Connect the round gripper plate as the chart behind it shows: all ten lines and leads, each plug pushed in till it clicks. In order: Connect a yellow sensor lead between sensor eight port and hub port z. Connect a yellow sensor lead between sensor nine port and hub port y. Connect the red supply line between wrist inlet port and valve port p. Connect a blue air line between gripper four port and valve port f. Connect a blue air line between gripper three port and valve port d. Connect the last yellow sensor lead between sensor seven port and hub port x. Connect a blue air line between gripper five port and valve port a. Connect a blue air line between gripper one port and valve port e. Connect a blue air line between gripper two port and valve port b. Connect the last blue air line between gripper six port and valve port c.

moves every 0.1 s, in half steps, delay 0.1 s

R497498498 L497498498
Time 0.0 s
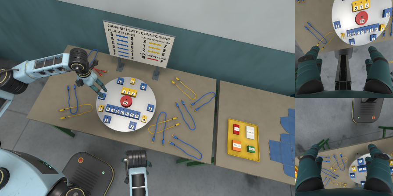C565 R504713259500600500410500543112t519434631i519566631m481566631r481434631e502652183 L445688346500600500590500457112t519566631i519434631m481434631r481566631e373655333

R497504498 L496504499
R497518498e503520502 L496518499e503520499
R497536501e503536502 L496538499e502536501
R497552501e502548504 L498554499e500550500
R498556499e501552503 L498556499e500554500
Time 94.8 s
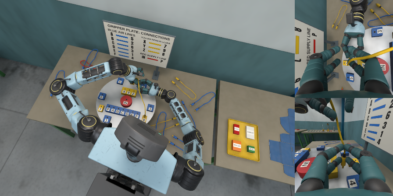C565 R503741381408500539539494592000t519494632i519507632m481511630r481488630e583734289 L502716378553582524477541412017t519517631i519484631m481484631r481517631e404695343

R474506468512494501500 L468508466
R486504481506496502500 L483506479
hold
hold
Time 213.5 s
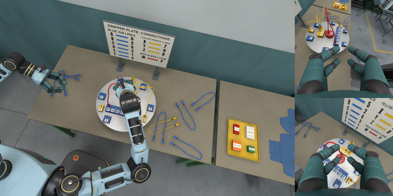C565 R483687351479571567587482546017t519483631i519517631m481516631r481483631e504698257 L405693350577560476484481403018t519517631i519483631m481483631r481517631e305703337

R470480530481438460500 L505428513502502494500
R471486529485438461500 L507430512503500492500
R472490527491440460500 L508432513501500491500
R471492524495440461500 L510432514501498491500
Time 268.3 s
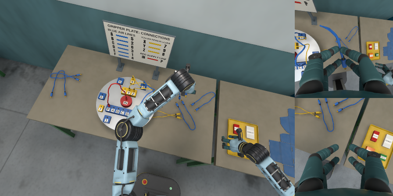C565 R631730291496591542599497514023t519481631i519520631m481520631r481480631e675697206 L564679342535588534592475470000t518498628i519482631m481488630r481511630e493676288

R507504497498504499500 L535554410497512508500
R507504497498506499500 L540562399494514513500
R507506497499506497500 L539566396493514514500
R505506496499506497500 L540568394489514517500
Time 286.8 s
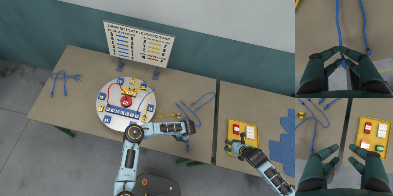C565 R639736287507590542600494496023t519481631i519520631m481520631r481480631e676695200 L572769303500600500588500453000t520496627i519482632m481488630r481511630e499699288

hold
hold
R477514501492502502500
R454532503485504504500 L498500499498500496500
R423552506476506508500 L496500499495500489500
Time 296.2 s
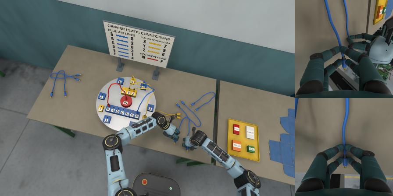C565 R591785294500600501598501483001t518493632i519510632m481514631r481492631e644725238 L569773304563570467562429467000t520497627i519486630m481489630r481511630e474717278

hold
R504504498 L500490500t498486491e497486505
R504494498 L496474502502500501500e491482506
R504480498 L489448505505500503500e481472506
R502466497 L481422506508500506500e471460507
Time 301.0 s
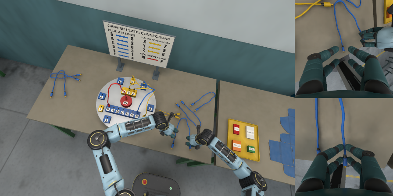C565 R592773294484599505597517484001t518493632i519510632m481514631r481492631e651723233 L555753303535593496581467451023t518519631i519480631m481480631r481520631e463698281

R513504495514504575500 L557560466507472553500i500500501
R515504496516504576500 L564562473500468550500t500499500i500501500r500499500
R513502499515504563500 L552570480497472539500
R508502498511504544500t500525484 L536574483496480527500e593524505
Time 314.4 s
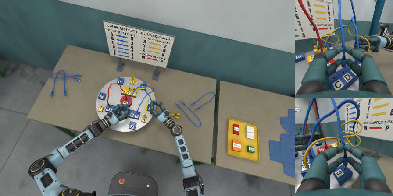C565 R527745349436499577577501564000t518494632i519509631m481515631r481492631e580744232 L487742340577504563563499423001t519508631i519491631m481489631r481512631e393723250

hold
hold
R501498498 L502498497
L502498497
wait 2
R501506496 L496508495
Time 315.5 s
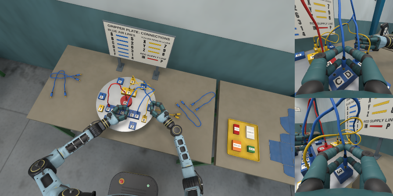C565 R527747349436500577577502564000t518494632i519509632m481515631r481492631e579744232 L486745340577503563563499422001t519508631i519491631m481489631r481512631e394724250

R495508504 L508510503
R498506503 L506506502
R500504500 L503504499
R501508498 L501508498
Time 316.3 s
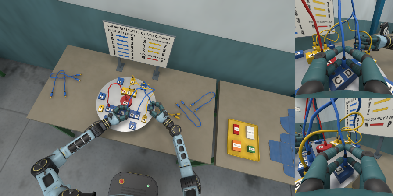C565 R527749350436499577577502564000t518494632i519509632m481515631r481492631e576744233 L487747340577503563563500423001t519508631i519491631m481489631r481512631e395725250

hold
R500510500 L501508498
R498516499 L501512498
R498520499 L500516500
R500522500 L500518500
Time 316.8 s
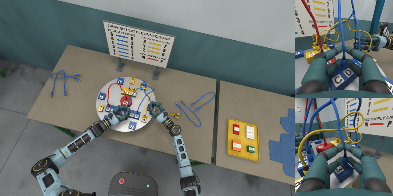C565 R527750350436499577577502564000t518494632i519509632m481515632r481493631e575744233 L487747340577503563563500422001t519508631i519491631m481489631r481512631e396725250

L502518501
hold
hold
hold
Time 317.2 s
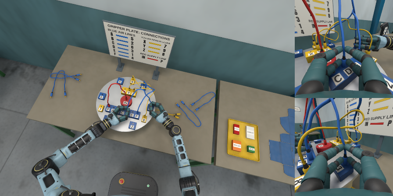C565 R527751350436499577577502564000t518494631i519509632m481515632r481493631e575745233 L487749340577503563563500423001t519508631i519491631m481488631r481512631e396726251

hold
R500510500t500521487i500469480m500467481r500529481 L500506500t500478488i500532480m500531482r500469481
R500508500t500509494i500483490m500479491r500515491 L500504500t500490494i500518490m500518491r500482491
Rt500495499i500501498m500496498r500498499 L500502500t500503499i500499498m500501498r500499498
R500506500t500490500i500508500m500502500r500491501 Lt500508500i500493500m500495500r500505500
R498504499t500489500i500509500m500502499r500491500 L501500498t500509500i500491500m500495500r500505500
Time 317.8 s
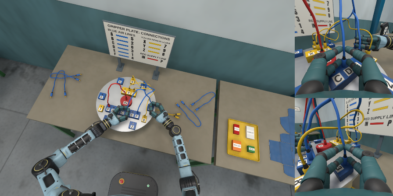C565 R527751350436499577577502564002t518491631i519510631m481515631r481490631e575745233 L487749340577503563563500423004t519510631i519490631m481487631r481513631e396725250

R499496497r500492500 L499496497t500508500m500495500r500505500
R506492487t500497500i500503500r500496500 L491492489t500503500i500497500m500498500r500502500
R517492475r500499500 L480494479t500499500e486498481
R531492461t500501500r500501500 L466492468r500499500
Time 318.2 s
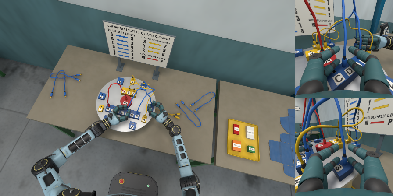C565 R527751349436500577577502564019t518482631i519517631m481517631r481482631e577745231 L486749340577504563563499423019t519518631i519483631m481483631r481518631e394725249

R544486450 L453486456t500499500
R557464435e569494441 L435462443
R562440426500498500500e592478439 L429438437497500501500
R551434436495488494500 L452420446482496512500
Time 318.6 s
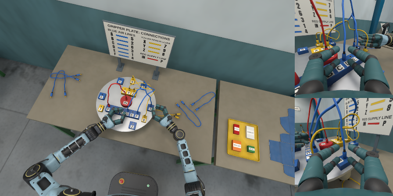C565 R535748340436500577577502564018t518483631i519517631m481517631r481483631e589744221 L476745332577504563564499423018t519517631i519483631m481483631r481517631e385718240

R536442454486478485500 L487416459466494525500
R522464479480470479500 L514430476453492533500
R514484493477468477500 L526446486449490536500
R507488500477468477500 L531450487450490534500
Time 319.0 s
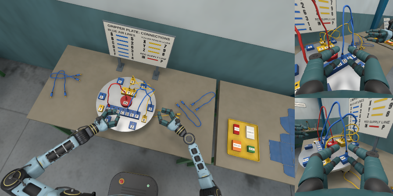C565 R541739333428512568569502573018t518483631i519517631m481517631r481483631e603734223 L474732326572528563567493426018t519517631i519483631m481483631r481517631e379702241

R504478501480470477500 L535440480456490533500
R503460499482472476500 L540422474463488530500
R501446498485474475500 L542404470469484527500
R501430498487476477500 L544388467474480524500
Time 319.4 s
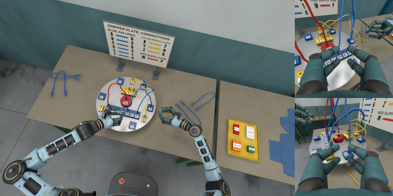C565 R541735333420530552555502584018t518483631i519517631m481517631r481483631e606725232 L480721323559557557574488434018t519517631i519483631m481483631r481517631e385704253

R501418498487476479500 L545374465480478523500
R501410498489478480500 L544368464485476521500e601460622
R499408497492482483500 L541368465489476519500
R498418496495486487500 L534384468494478515500
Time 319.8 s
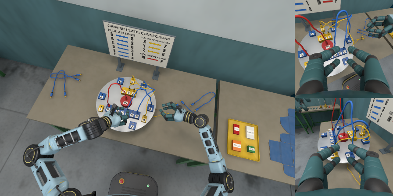C565 R541721333418544538543503590018t518483631i519517631m481517631r481483631e607715241 L487700318544570556584491446018t519517631i519483631m481483631r481517631e401699273

R498434496495490489500 L528408473497482512500
R499458497497494493500 L517444482498488506500
hold
hold
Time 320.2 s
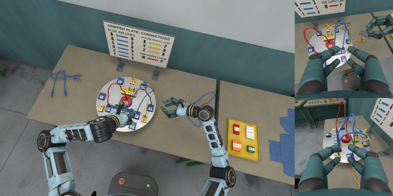C565 R541711332419550532538502592018t518483631i519517631m481517631r481483631e606710246 L491686314533574558589496455018t519517631i519483631m481483631r481517631e412691281

L498498499
hold
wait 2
R497500498
hold
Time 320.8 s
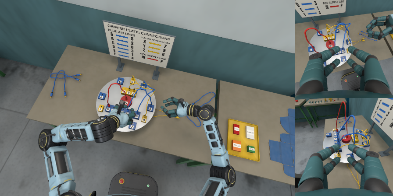C565 R541711332419550532538502593018t518483631i519517631m481517631r481483631e606710246 L491686314533574558589496455018t519517631i519483631m481483631r481517631e412690281

hold
hold
hold
B502497500
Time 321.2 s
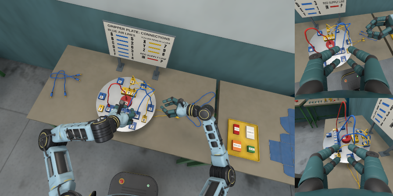C565 R541711332419550532538502593018t518483631i519517631m481517631r481483631e606710246 L491686314533574558589496455018t519517631i519483631m481483631r481517631e412691281

B509489501
B519478503
B528468504
B533461504
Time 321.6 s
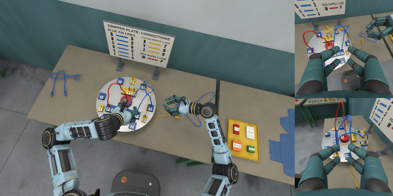C565 R548711338419550531537502593018t518483631i519517631m481517631r481483631e615710253 L499685319533574559590495456018t519517631i519483631m481483631r481517631e421691287

B536457504
B536457505
B532462504
B526470503
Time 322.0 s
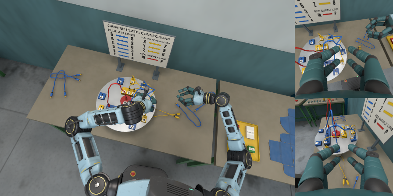C565 R569712352419550530536503593018t518483631i519517631m481517631r481483631e635710267 L519686333531574559590496457018t519517631i519483631m481483631r481517631e440691298

B517480502
B507491501
hold
hold
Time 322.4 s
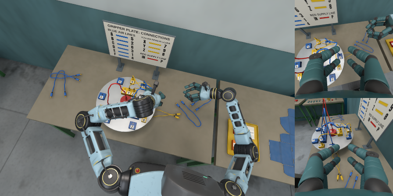C565 R574711356418550530536502593018t518483631i519517631m481517631r481483631e641710271 L524686336531574559590496457018t519517631i519483631m481483631r481517631e445691301

hold
hold
hold
R501500498
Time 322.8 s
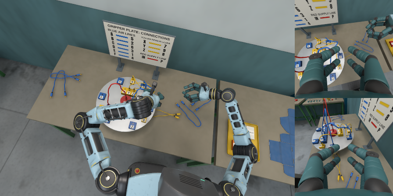C565 R573711356419550530536503593018t518483631i519517631m481517631r481483631e640710271 L524686336531574559590496457018t519517631i519483631m481483631r481517631e446691301

hold
hold
hold
hold
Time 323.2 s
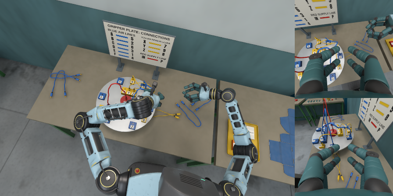C565 R573711356419550530536502593018t518483631i519517631m481517631r481483631e640710271 L524685336532574559590496457018t519517631i519483631m481483631r481517631e446691301

R498522496497494491500t500499500i500501500m500501500r500499500 L503512488494496498500t500503500i500497500m500497500r500503500
R497548493494488481500 L509526477485490497500
R494580491491480470500 L514542466475486495500i500498500e505500503
R498602489490472462500 L517554461468486493500e502502501
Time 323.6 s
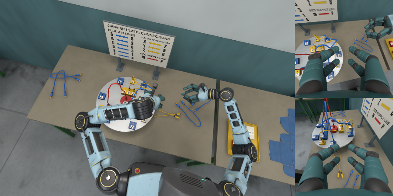C565 R573719355422558523530502595020t518482631i519518631m481518631r481482631e638710273 L525690333530578555592491462023t519519631i519481631m481481631r481519631e447691302

R501616484492466456500 L520560460467488495500e508512503
R506618480494462455500 L520564463466492496500e512522503
R514620476498460457500 L520562470470498499500
R518620474501460460500 L520562475470502501500
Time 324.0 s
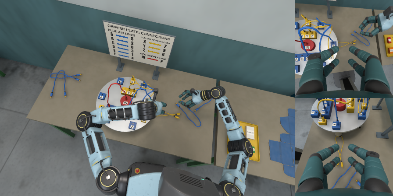C565 R574740352436577505509501600020t518482631i519518631m481518631r481482631e633710277 L529701327529587540594482470023t519520631i519481631m481480631r481520631e448694302

R519624476501466467500 L520570475469504506500
R513624480502474475500 L518576474468504507500
R509612487500484486500 L511572473472504510500
R504592491 L504562476477502509500
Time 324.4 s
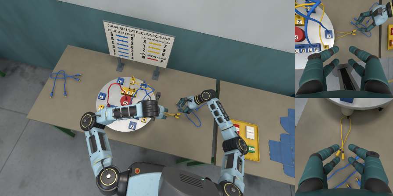C565 R577762348449586495491501600020t518482631i519518631m481518631r481482631e629714278 L532714322526594523594481471023t519520631i519481631m481480631r481520631e451699302

R501564496 L502544479484502509500
R499542497 L500528486
R499522497 L500514490495500504500
hold
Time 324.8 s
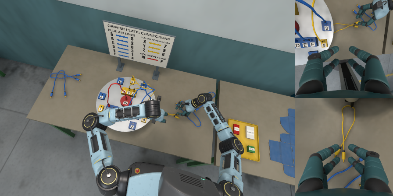C565 R577771348450586494490501599020t518482631i519518631m481518631r481482631e626717278 L532720320523596516594482472023t519520631i519481631m481480631r481520631e452702302

hold
hold
R499516497503500499500
R499536497
R498550499
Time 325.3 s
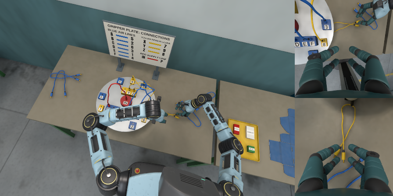C565 R577774348450587495490500599020t518482631i519518631m481518631r481482631e626718277 L532720319522596515595483472023t519520631i519481631m481480631r481520631e452702302

R498552499
R499546497
R499536497
R501522498
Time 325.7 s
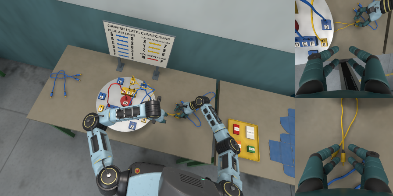C565 R577783348450587495490500599020t518482631i519518631m481518631r481482631e623721278 L532720319522596515595483472023t519520631i519481631m481480631r481520631e452702302

hold
Rm500500501 L500500500
hold
Rr500500501
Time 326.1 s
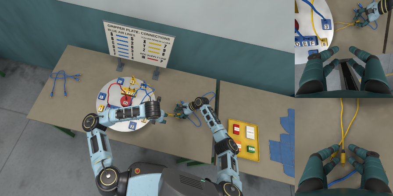C565 R577783348450587495490500600020t518482631i519518631m481518631r481482630e622720278 L532720319522596516595483472023t519520631i519481631m481480631r481520631e452702302

Rt500505500i500495500m500496501r500503501
hold
Ri500495500m500495500r500504500
Rt500505500i500495500m500494500r500505500
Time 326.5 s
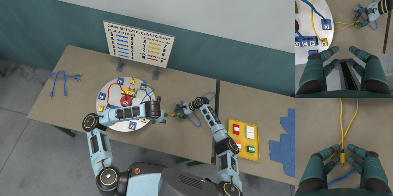C565 R577783348451587496490499600012t518486631i519515631m481517632r481482631e622720278 L532720319522596516595483472023t519520631i519481631m481480631r481520631e452702302

Rt500505500i500495500r500506500
Rt500505500i500495500m500494500
Rt500505500i500495500m500494500
Rt500505500i500495500m500494500r500506500
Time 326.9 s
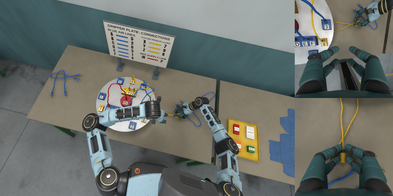C565 R577783348451587495490500600002t518491631i519509631m481512632r481483632e622720278 L532720319522596516595483472023t519520631i519481631m481480631r481520631e452702302

Ri500495500m500494499r500507499
Rt500501500i500498500m500498499r500503499
R499512497t500503498i500495497m500494497r500508497
Ri500495497
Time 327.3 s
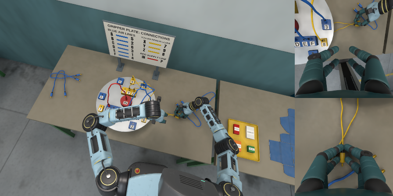C565 R577783348451587495490500600000t518494632i519507632m481509632r481483632e622720278 L532720319522596516595483472023t519520631i519481631m481480631r481520631e452702302

Rt500504498i500494497m500493498r500509498
hold
Rm500494498
Rr500508498
R499508497
R499498497502502501500t500503499i500495498e508496498
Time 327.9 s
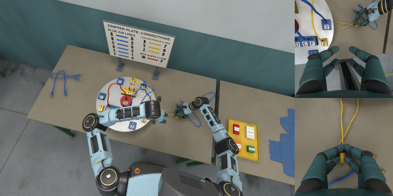C565 R577783348451587495490500600000t518494631i519507631m481508631r481483631e622720278 L532720319522596516595483472023t519520631i519481631m481480631r481520631e452702302

R499484497e514492497
R499468494502504501500e522490496
R498454489500506500500
R495448479500510500500
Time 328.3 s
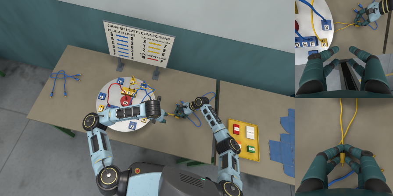C565 R577780348451587496492499600000t518494631i519507631m481508631r481484631e626719277 L532721320522596515595483472023t519520631i519481631m481480631r481520631e452702302

R493450471499518502500t500502499
R489460459499528502500
R483470447499538502500i500496498
R478482437499544502500
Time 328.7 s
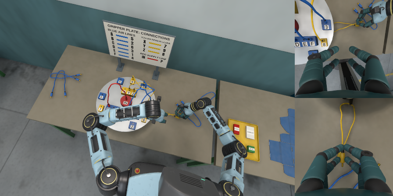C565 R576772343451587503505500600000t518494631i519507631m481509631r481484631e635719270 L532720319522596515594483472023t519520631i519481631m481480631r481520631e452702302

R476488433499548502500
R472494430499552502500
R471498432499554502500
R467504431499554502500
